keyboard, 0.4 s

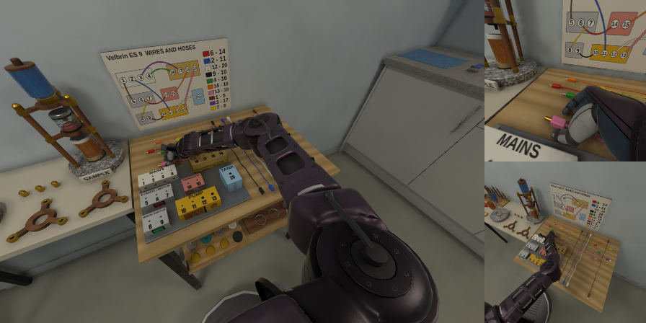R -303 515 481, -56 80 -22, -36 0 93, 17, tips 13 18 104, 13 60 105, 5 36 62, -8 34 56, -18 33 50. Base. Head -39 47. Camera 531, 0 73 68, 100 0 0

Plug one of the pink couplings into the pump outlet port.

> f1 x1
